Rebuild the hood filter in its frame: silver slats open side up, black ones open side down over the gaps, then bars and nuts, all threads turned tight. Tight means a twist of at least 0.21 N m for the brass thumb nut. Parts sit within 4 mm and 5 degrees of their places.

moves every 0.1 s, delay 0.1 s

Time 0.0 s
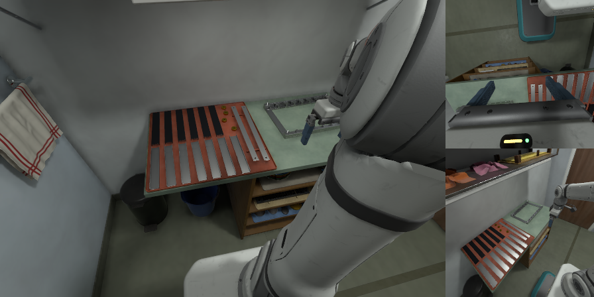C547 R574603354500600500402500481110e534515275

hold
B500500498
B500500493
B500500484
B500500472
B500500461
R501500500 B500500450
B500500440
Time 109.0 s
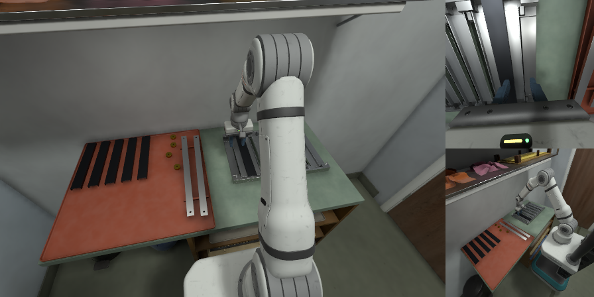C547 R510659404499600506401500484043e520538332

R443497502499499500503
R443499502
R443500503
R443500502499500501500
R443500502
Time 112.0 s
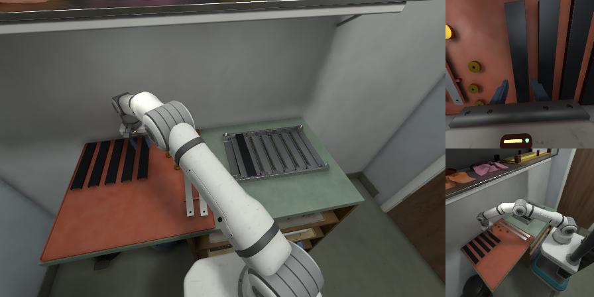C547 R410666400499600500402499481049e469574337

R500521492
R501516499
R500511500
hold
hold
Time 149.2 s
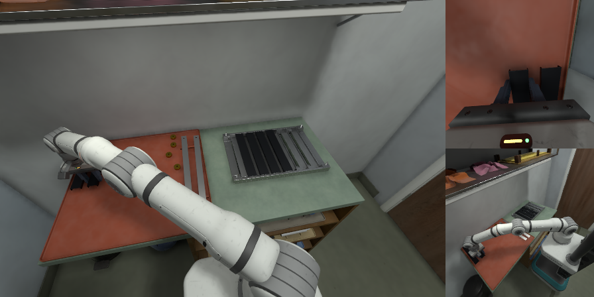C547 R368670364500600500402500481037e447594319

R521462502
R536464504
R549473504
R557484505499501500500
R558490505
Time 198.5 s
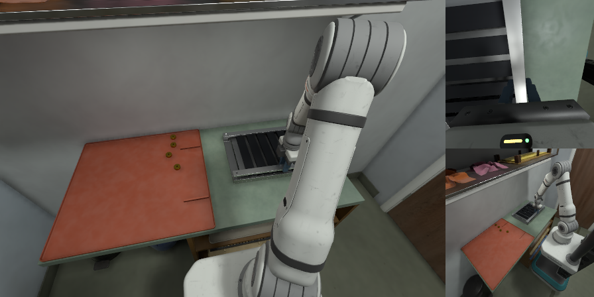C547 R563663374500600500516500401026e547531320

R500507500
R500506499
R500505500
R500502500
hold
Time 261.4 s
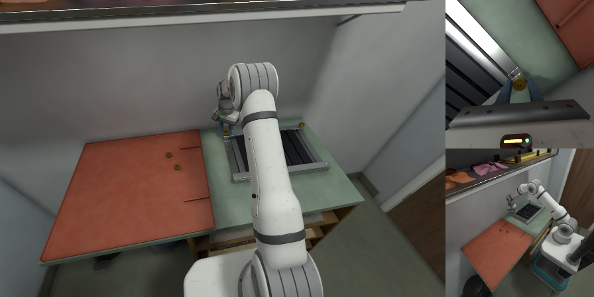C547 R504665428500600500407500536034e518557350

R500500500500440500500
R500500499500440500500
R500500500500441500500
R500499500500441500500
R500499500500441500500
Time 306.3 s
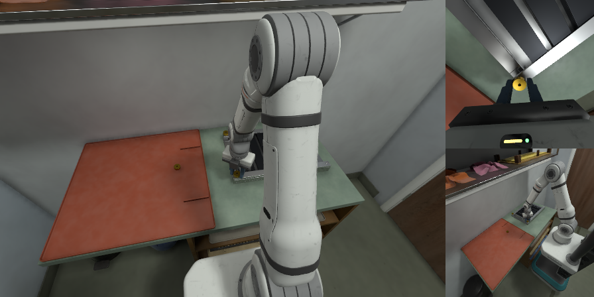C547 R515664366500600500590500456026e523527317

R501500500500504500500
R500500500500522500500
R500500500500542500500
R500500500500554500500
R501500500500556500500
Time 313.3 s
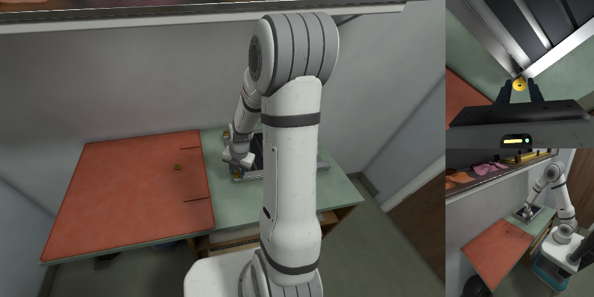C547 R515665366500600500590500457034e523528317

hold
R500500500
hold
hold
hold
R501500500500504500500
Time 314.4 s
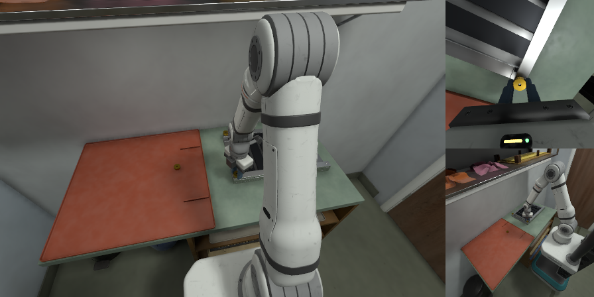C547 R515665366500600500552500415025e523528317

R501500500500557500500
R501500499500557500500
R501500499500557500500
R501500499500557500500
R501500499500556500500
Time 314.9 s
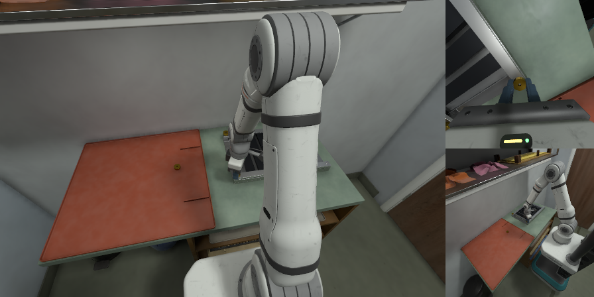C547 R515665366500600500457500409025e523528317

R501500499500556500500
R501500499500557500500
R501500499500557500500
R501500499500557500500
R501500499500557500500
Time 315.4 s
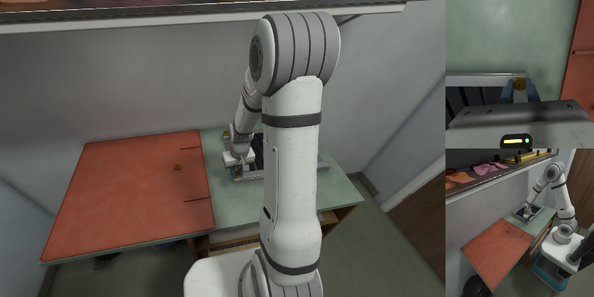C547 R515665366499600500400499495025e524527317

R500500499500557500500
R500500499500556500500
R500500499500556500500
R500500499500557500500
R500500499500557500500
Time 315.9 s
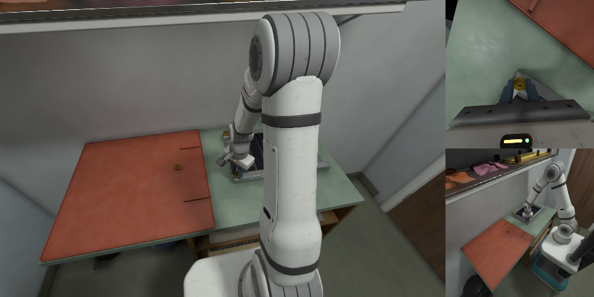C547 R515665366500600500432499574025e523527317

R500500499500557500500
R500500499500556500500
R500500499500556500500
R500500499500557500500
R500500499500557500500
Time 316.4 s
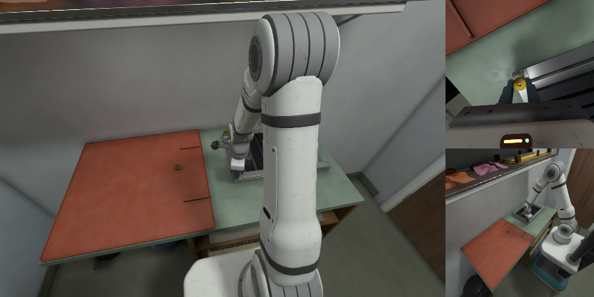C547 R515665366500600500533500594025e523528317

R500500499500557500500
R500500499500557500500
R500500500500553500500
R500500500500535500500
hold
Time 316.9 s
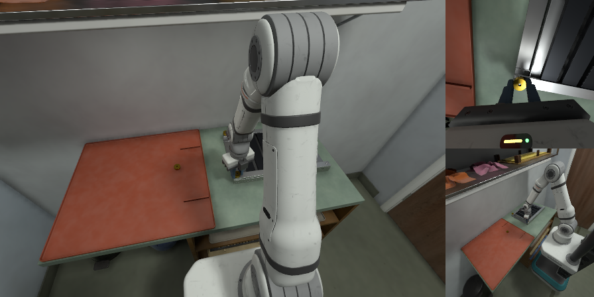C547 R515665366500600500593500538025e523528317

hold
hold
R500500500500500500510
R500500500500500500509
hold
hold
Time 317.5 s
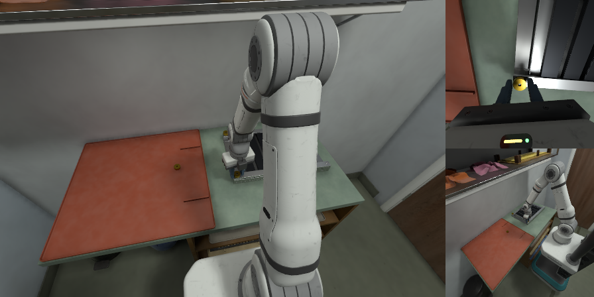C547 R515665366500600500595500532034e523528317

R500500499500488500500
R500500499500467500500
R500500500500451500500
R500500500500445500500
R501500500500444500500
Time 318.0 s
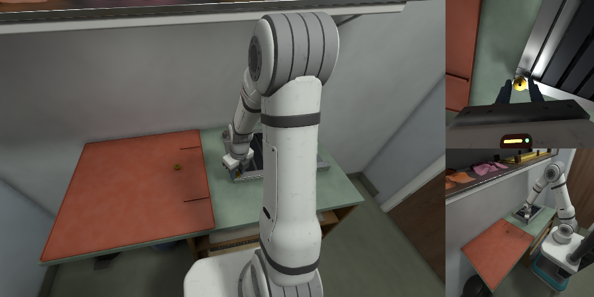C547 R515665366500600500576500565034e523528317

R501500500500443500500
R500499500500443500500
R500499500500443500500
R500500500499443500500
R500500500499443500500
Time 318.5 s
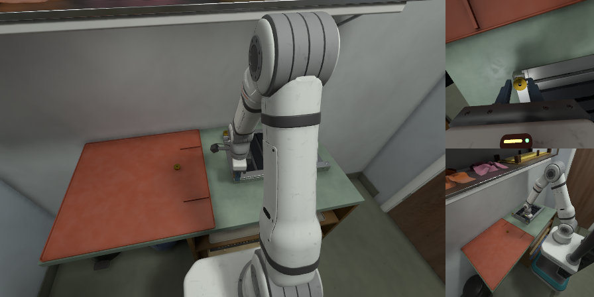C547 R515665366500600501488499599034e523527317

R500500500500444500500
R500500500500444500500
R500500500500443500500
R500500500500443500500
R500500500500443500500
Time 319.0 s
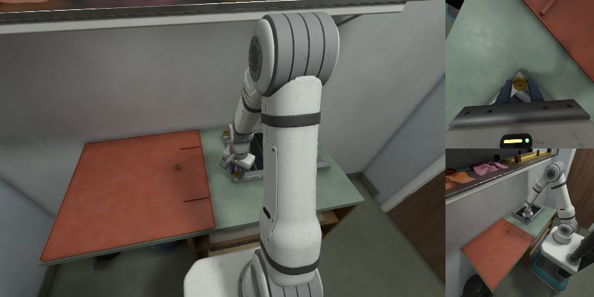C547 R515665366500600500411500545034e523528317

R500499499500444500500
R500500500500444500500
R500500500500443500500
R500500500500443500500
R500499500500443500500
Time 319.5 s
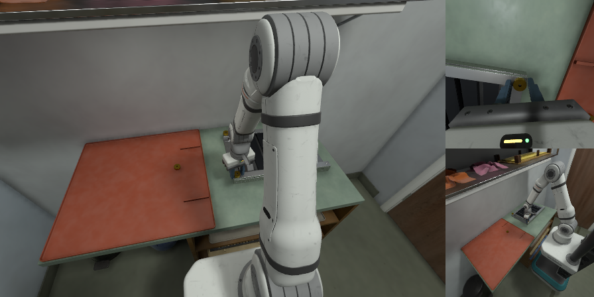C547 R515665366500600500413500451034e523528317

R500500500500444500500
R500500500500444500500
R500500500500443500500
R500499500500443500500
R500500500500443500500
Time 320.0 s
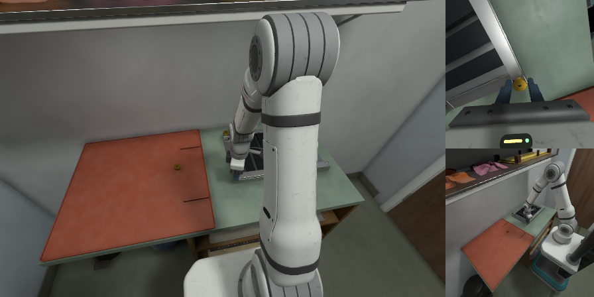C547 R515665366499600500492500400034e523528317

R500500500500443500500
R500500500500443500500
R500499500500444500500
R500500500500456500500
R500500500501476500500
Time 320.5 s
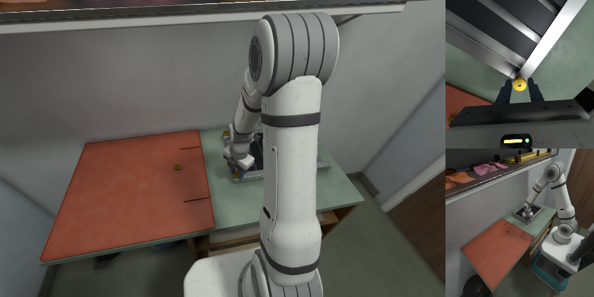C547 R515665366500600499579500438034e523528317

hold
hold
R500500499500500500466
hold
hold
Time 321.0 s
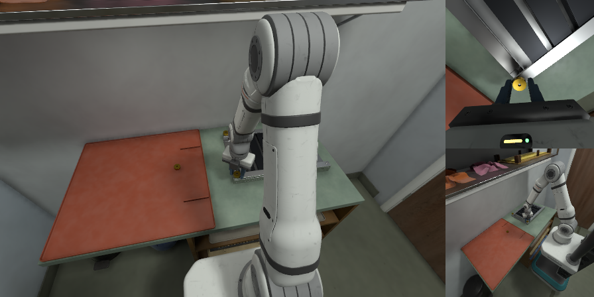C547 R515665366500600500590500457034e523528317

hold
hold
hold
R501500500499512500500
R501500500500533500500
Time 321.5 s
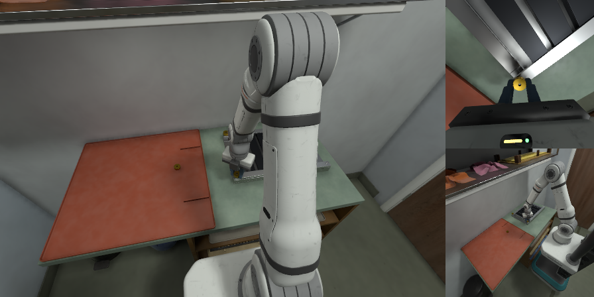C547 R515665366500600500590500457025e523528317

R501500500500550500500
R501500500500556500500
R501500500500557500500
R501500500500557500500
R501500500500558500500
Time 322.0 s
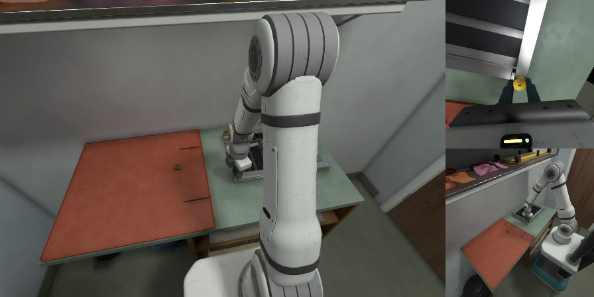C547 R515665366500600500526500403025e523528317

R501500500500558500500
R501500499500557500500
R501500499500557500500
R501500499500557500500
R501500499500558500500
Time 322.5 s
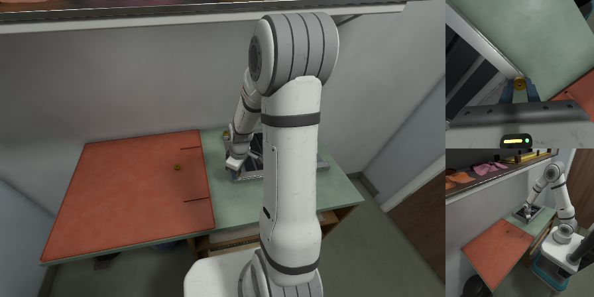C547 R515665366500600500442500419025e523528317

R501500499500558500500
R501500499500558500500
R501500499500557500500
R501500499500557500500
R500500499500557500500
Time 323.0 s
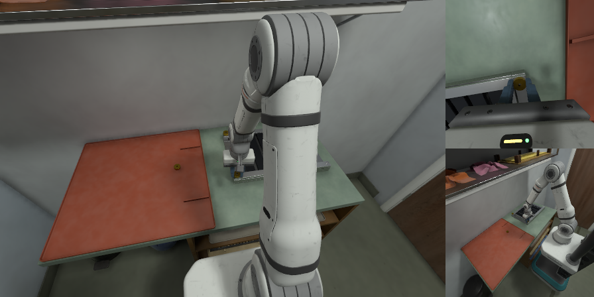C547 R515665366500600500400500504025e523528317

R500500499500557500500
R500500499500557500500
R500500499500557500500
R500500499500557500500
R500500499500557500500
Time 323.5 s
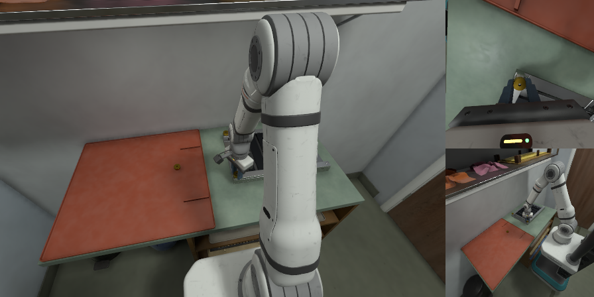C547 R515665366500600500457500590025e523528317

R500500499500557500500
R500500499500557500500
R500500500500557500500
R500500500500557500500
R500500500500557500500
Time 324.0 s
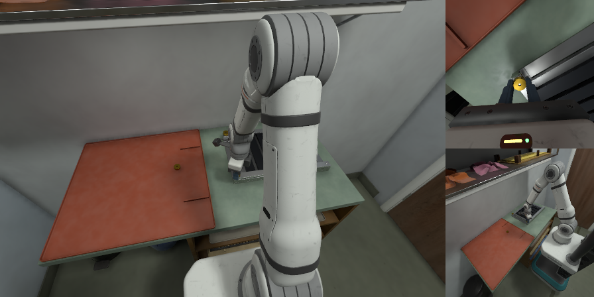C547 R515665366500600500542500591025e523528317

R500500500500556500500
R500500500500545500500
R500500500500524500500
hold
hold
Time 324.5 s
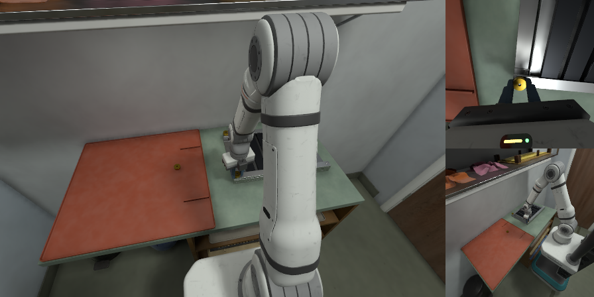C547 R515665366500600500595500533025e523528317

R500500500500500500510
R500500500500500500509
hold
hold
R500499500500496500500
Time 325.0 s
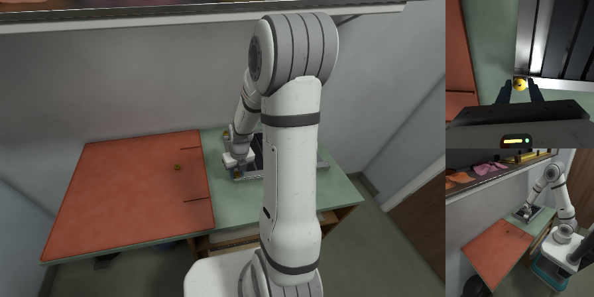C547 R515665366500600500595500533034e523528317

R500499500500478500500
R500500500500458500500
R500500500500446500500
R500500500500444500500
R500500500500444500500
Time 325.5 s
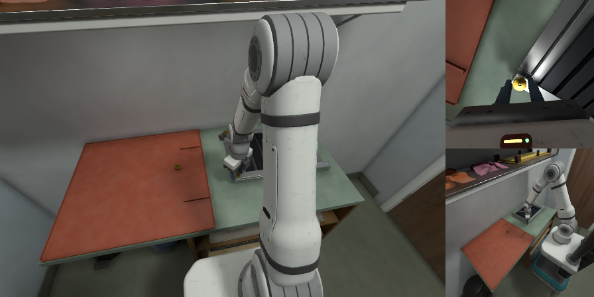C547 R515665366500600500562500579034e523528317

R500500500500444500500
R500500500500443500500
R500499500500443500500
R500499500500443500500
R500500500500443500500
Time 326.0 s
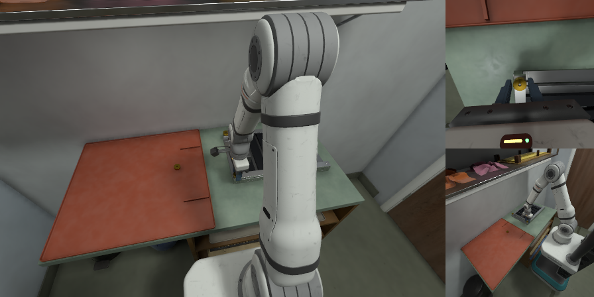C547 R515665366500600500460500592034e523528317

R500500500500444500500
R500500500500444500500
R500500500500443500500
R500500500500443500500
R500500500500443500500
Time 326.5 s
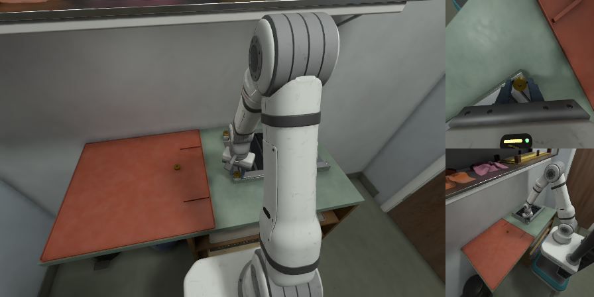C547 R515665366499600500404499527034e523528317

R500500500500444499500
R501500499500444499500
R500500499500443500500
R500499500500443500500
R500499500500443500500
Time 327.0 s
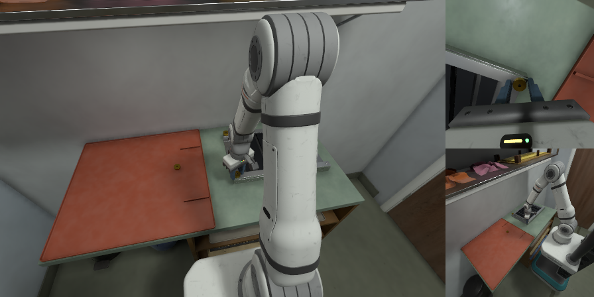C547 R515665366499600500424500435034e523528317

R500500500500443500500
R500500500500444500500
R500500500500444500500
R500500500500443500500
R500500500500443500500
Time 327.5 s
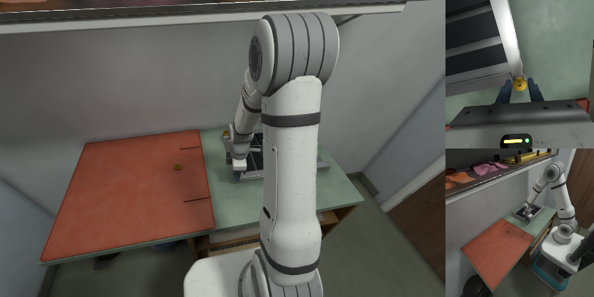C547 R515665366500600500512500401034e523528317

R500500500500443500500
R500500500500444500500
R500500500500447500500
R500499500500465500500
hold
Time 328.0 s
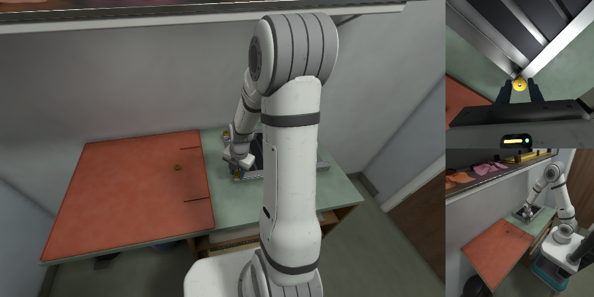C547 R515665366500600500587500451034e523528317

hold
R501500500500500500466
hold
hold
R500500499
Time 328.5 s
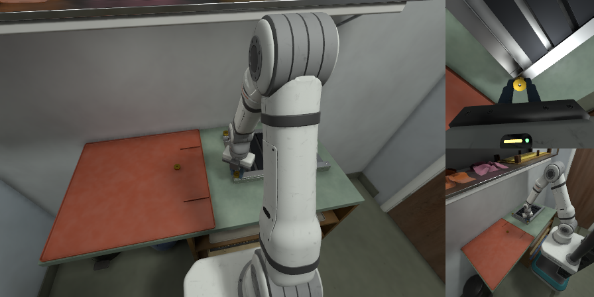C547 R515665366500600500590500456026e523528317

R500500499500504500500
R500500499500523500500
R500500499500544500500
R500500499500556500500
R500500499500559500500
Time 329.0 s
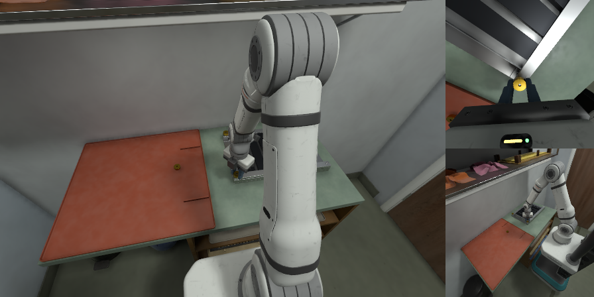C547 R515665366500600500566500425025e523528317

R500500499500559500500
R500500499500559500500
R500500500500559500500
R500500500500560500500
R500500500500560500500
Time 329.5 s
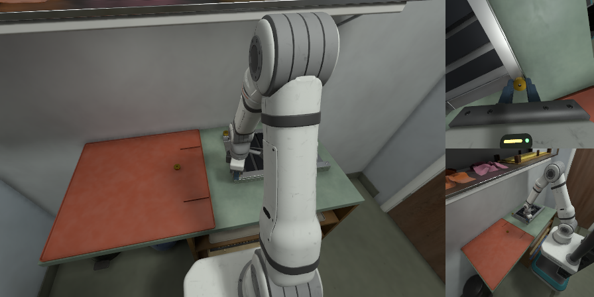C547 R515665366500600500471500404025e523528317

R500500500500559500500
R500500500500559500500
R500500500500559500500
R500500500500559500500
R500500500500559500500
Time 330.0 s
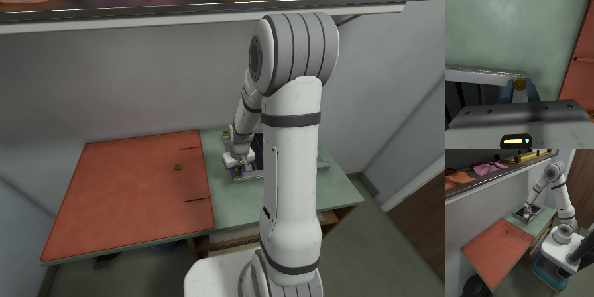C547 R515665366500600500403500475025e523528317

R500500500500559500500
R500500500500559500500
R500500500500559500500
R500500500500560500500
R500500500500560500500
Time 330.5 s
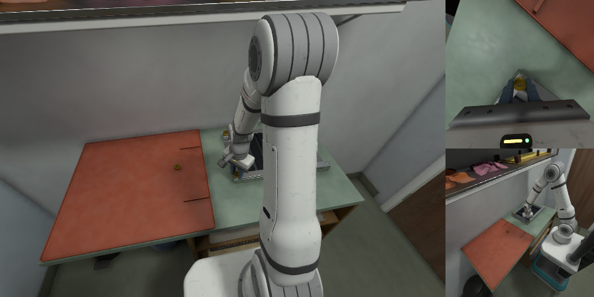C547 R515665366500600500428500570025e523528317

R501500500500559500500
R501500500500559500500
R501500500500559500500
R501500500500559500500
R501500500500559500500
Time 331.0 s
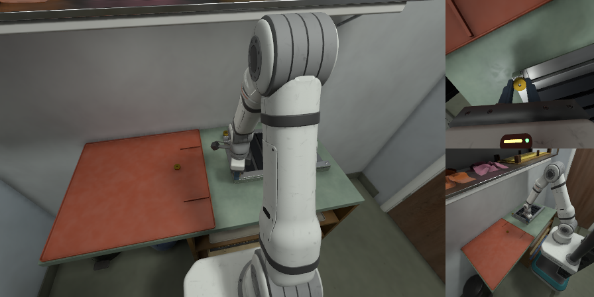C547 R515665366500600500522500597025e523528317

R501500499500560500500
R501500499500556500500
R501500499500537500500
R500500499500517500500
hold
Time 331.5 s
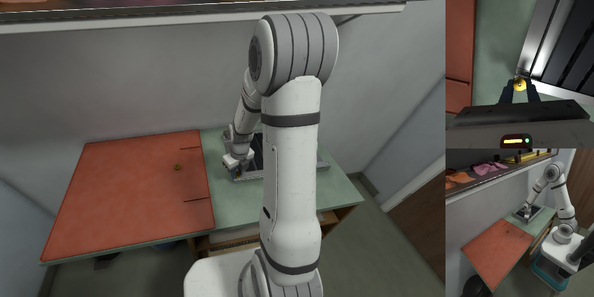C547 R515665366500600500586500550025e523528317

hold
R500500500500501500511
hold
hold
hold
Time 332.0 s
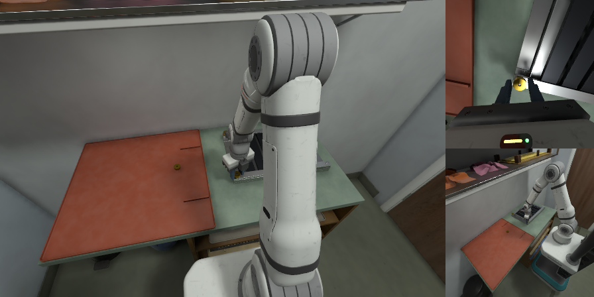C547 R515665366500600500587500549036e523528317

R500498500
R500492500
R497484500
R482481504500496500500
R465484508500491500500
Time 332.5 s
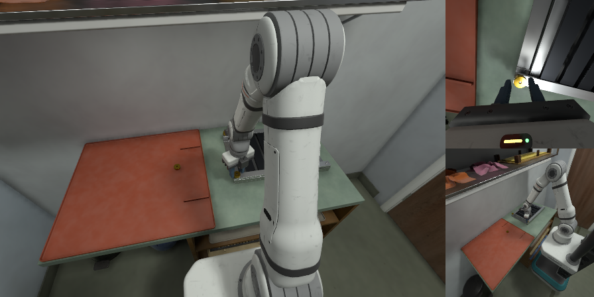C547 R514661366500600500587500549036e523526315

R456490512500485500500
R456495511500482500500
R460498510500480500500
R463499509500479500500
R465500508500479501500
